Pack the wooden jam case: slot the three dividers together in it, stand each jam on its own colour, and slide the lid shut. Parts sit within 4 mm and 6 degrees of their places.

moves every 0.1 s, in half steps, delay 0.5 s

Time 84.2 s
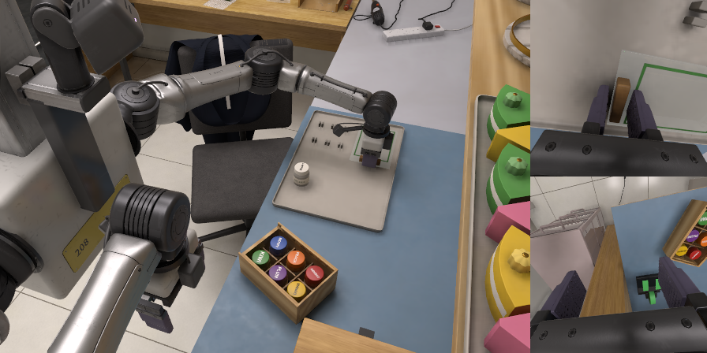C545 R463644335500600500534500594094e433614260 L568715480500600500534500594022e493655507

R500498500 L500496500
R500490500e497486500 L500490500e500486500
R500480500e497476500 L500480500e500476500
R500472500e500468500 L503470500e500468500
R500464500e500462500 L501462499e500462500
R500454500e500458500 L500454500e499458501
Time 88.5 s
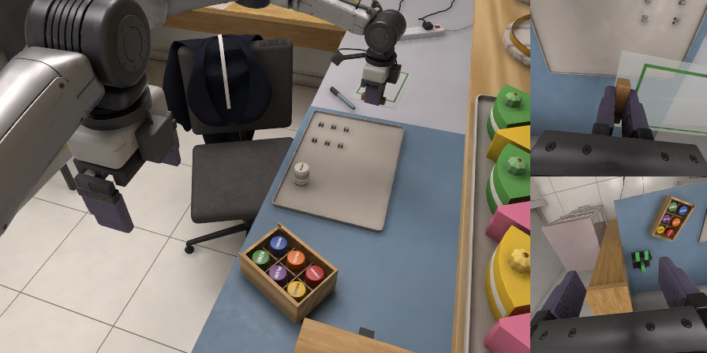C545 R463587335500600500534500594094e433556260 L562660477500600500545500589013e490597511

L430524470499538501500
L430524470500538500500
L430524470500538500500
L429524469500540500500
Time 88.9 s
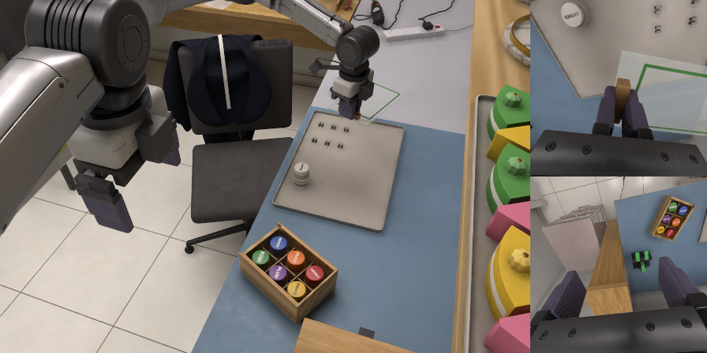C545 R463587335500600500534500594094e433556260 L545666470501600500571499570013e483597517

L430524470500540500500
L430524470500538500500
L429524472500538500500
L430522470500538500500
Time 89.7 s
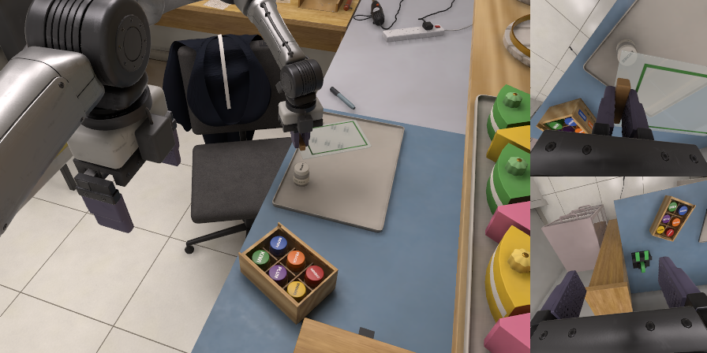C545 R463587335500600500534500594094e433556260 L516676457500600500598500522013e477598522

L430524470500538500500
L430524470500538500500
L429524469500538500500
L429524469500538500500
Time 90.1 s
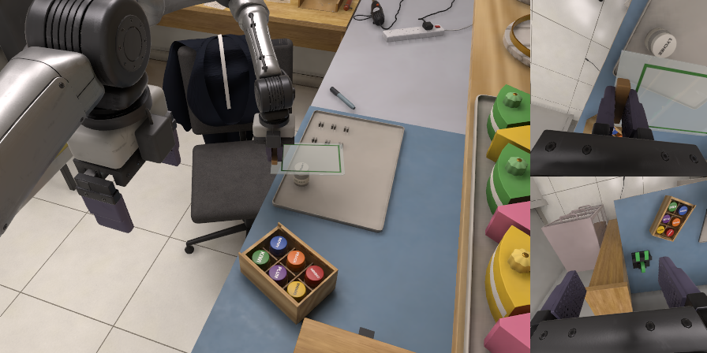C545 R463587335500600500534500594094e433557260 L498682450500600500599499489013e477600521

L429524472500538500500
L430524470500538500500
L432522471500538500500
L446518476500530500500
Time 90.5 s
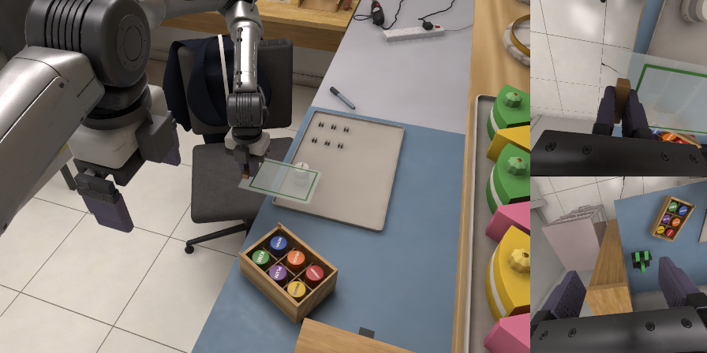C545 R463587335500600500534500594094e433557260 L483687443501600500592499461013e479606518

L462514485500520500500e510524477
L483506493500510500500
L494500498
hold
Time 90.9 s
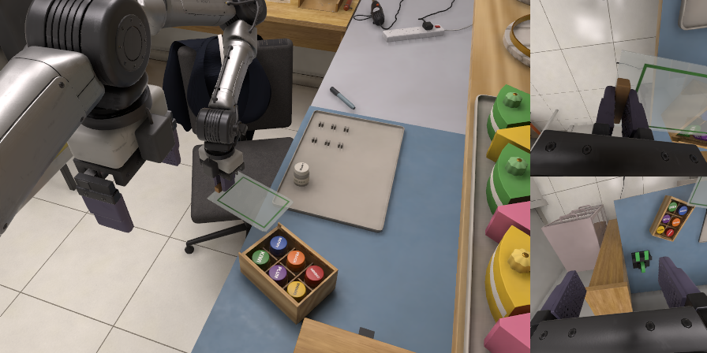C545 R463587335500600500534500594094e433556260 L467693437500600500577500436013e481616513

L500500500
L503502500
L505512497
L507522493
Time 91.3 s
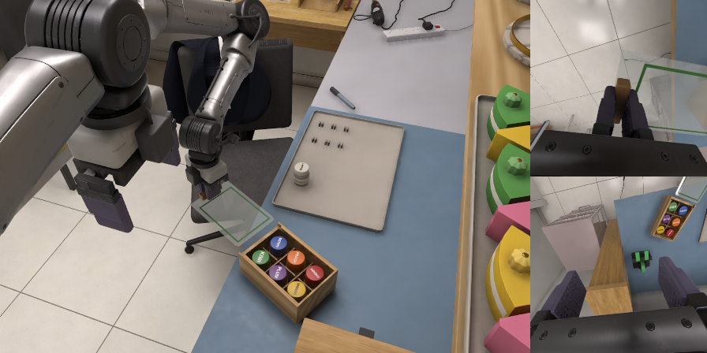C545 R463587335500600500534500594094e433556260 L460695434500600500568500427013e483622508

L509520487
L513512485
L519504482500500500500
L521500479
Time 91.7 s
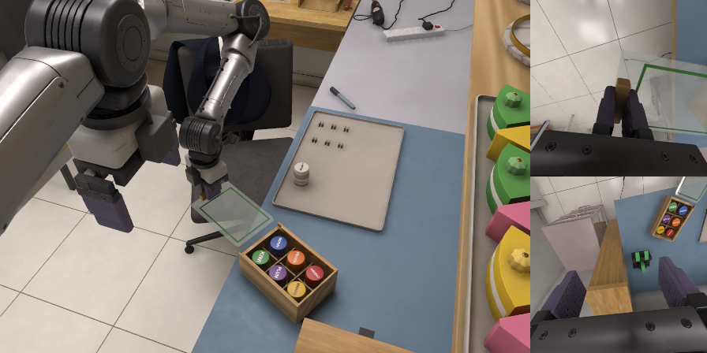C545 R463587335500600500534500594094e433557260 L460696434500600500568500427013e483622507

L523500475
L523500475
L513498485
hold
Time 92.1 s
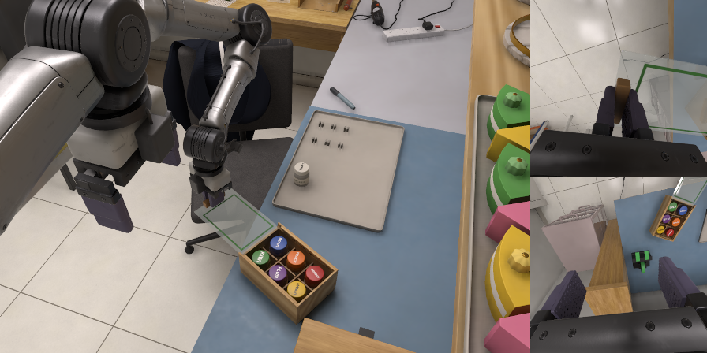C545 R462587335500600500534500594094e433556260 L463699431500600500568500427013e484624505

R500500500
L500500500
L503500497
L516500485
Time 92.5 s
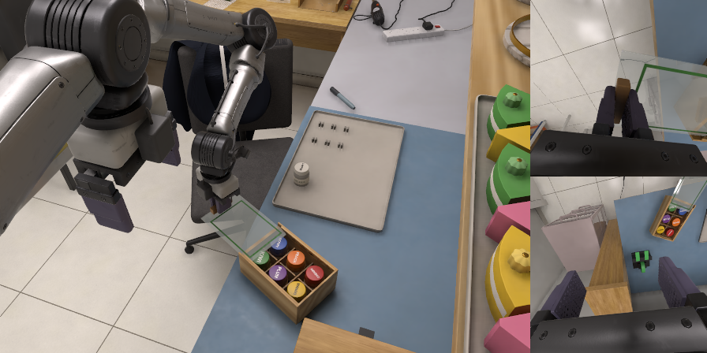C545 R463587335500600500534500594094e433556260 L467699426500600500568500427013e487625501

L532500467
L551500446
L563500433
L567498428
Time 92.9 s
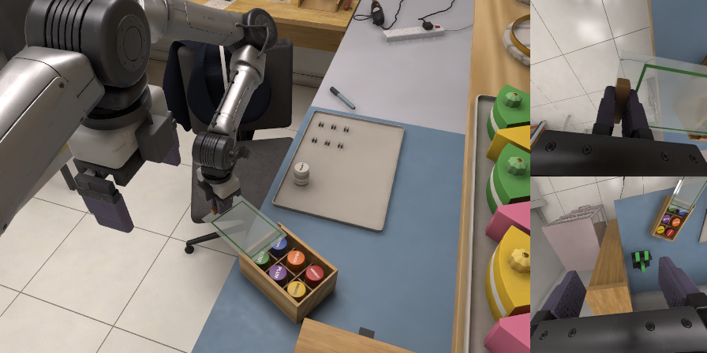C545 R463587335500600500534500594094e433557260 L468699426500600500568500427013e487625500

L564498431
L552498445499500499500
L537498458e519496463
L527500470
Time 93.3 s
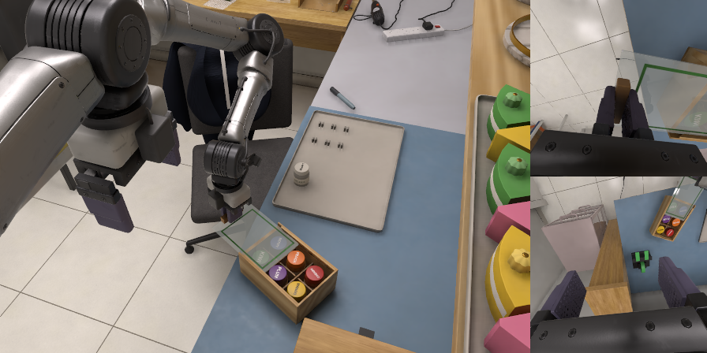C545 R463587335500600500534500594094e433557260 L476699417500600500568500427013e491626494

L521500476
L512500487
hold
hold
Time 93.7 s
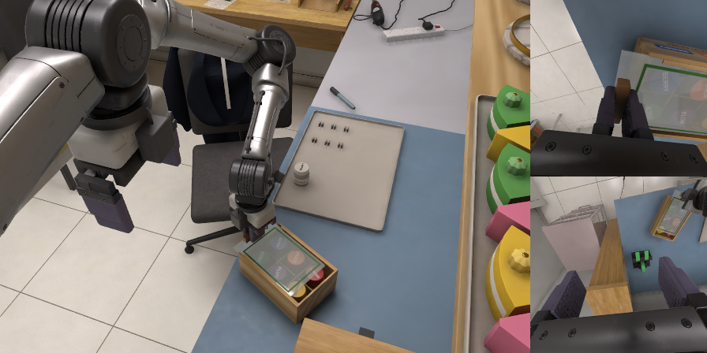C545 R463587335500600500534500594094e433557260 L488699404500600500568500427013e498628482

hold
L500500500500500500519
hold
hold
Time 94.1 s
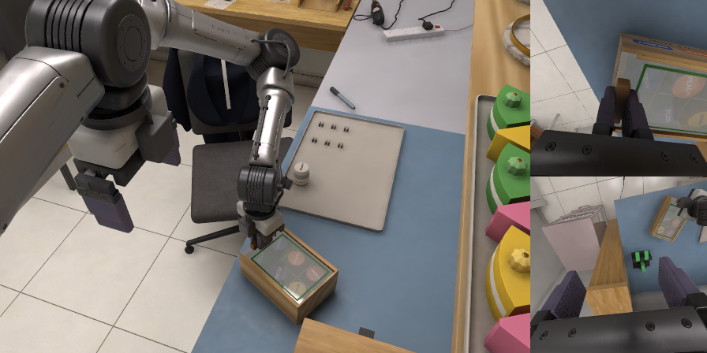C545 R463587335500600500534500594094e433556260 L492699400500600500568500427013e500627477

hold
L500500500
hold
L500490500
L500474500
L501454501
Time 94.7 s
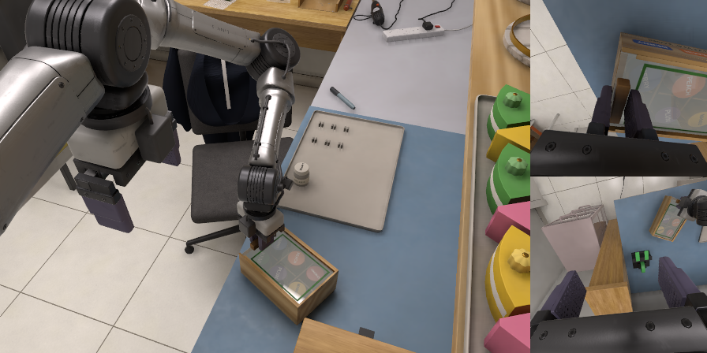C545 R463587335500600500534500594094e433556260 L492699400500600500568500427020e500627477

L501434501
L500432500
L500446500
L500468500
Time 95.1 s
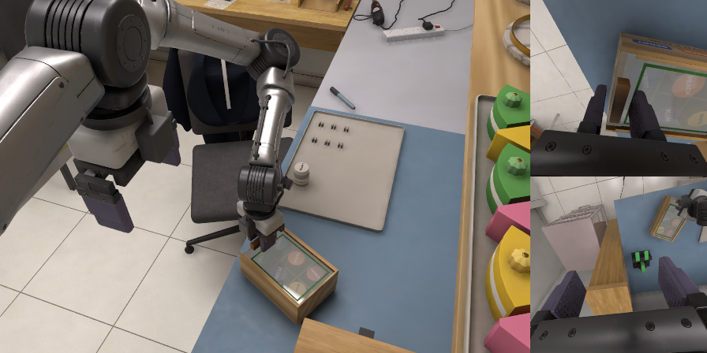C545 R463587335500600500534500594094e433556260 L492699400500600500568500427032e500627477

L500486500
hold
hold
hold
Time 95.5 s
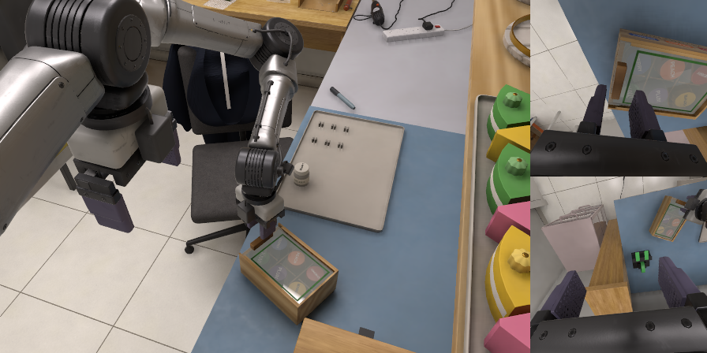C545 R463587335500600500534500594094e433556260 L492686400500600500568499427032e502622479

hold
hold
hold
hold
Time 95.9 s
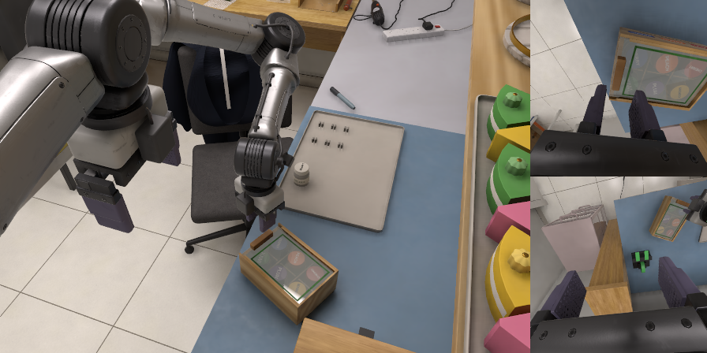C545 R463587335500600500534500594094e433556260 L492682400500600500568500427032e503620479

hold
hold
hold
hold
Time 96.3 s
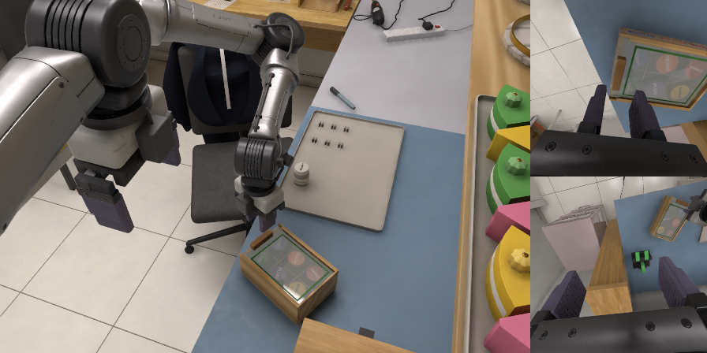C545 R463587335500600500534500594094e433556260 L492682400500600500568500427032e503620479

hold
hold
hold
hold
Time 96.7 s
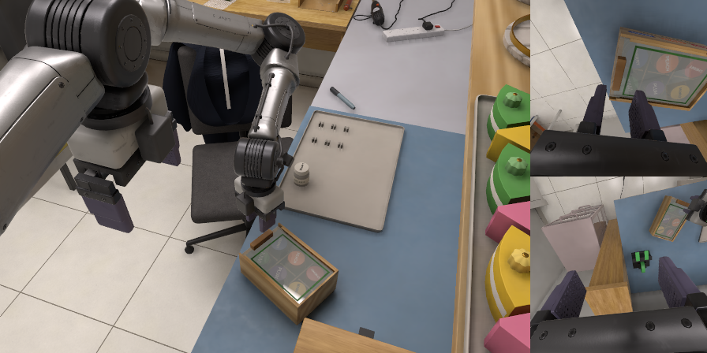C545 R463587335500600500534500594094e433556260 L492682400500600500568500427032e503620479

done
